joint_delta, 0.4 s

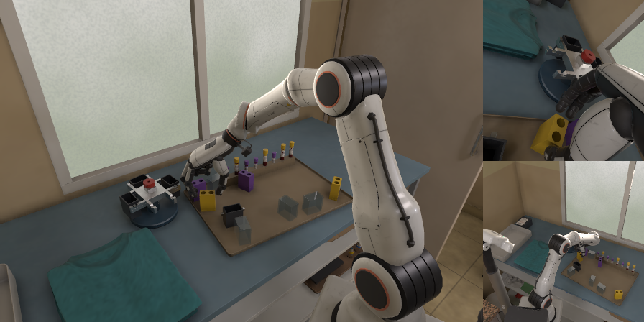R joints 33 27 98 34 58 -112, 633 -204 82, 2 2 -100, 84 55 3, 59, tips 21 26 176, 33 106 178, 9 107 178, -14 57 94, -30 55 85. Torso joints 512. Base. Camera 121 467 709, 42 -74 -52, -87 -50 1

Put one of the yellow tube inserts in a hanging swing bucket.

R501501503505496495495t500503500i500496500m500496500r500500500l500500500 B500500500
